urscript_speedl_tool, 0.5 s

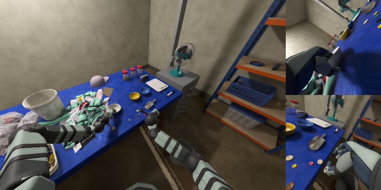R 64 612 467, -29 84 45, 76 -8 64, 18, tips 14 18 90, 14 60 92, 5 36 62, -8 34 55. L -239 640 486, 4 83 56, -21 55 -81, 25, tips 13 -20 104, 18 -58 106, 3 -57 105, -10 -58 102. Camera 1423, 0 66 75, 100 0 0

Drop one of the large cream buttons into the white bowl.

speedl(in_tool([0.000, 0.000, 0.000, 0.00, 0.00, 0.00]), a=5) # right
rq_move(199) # right
set_thumb([0.000, 0.000, 0.000]) # right
set_index([0.000, 0.000, 0.000]) # right
set_middle([0.000, 0.000, 0.000]) # right
set_ring([0.000, 0.000, 0.000]) # right
speedl(in_tool([-0.001, -0.008, -0.001, -0.05, -0.11, 0.08]), a=5) # left
rq_move(186) # left
set_thumb([0.001, -0.007, 0.000]) # left
set_index([0.000, 0.006, 0.000]) # left
set_middle([0.000, 0.005, 0.000]) # left
set_ring([0.000, 0.004, 0.000]) # left
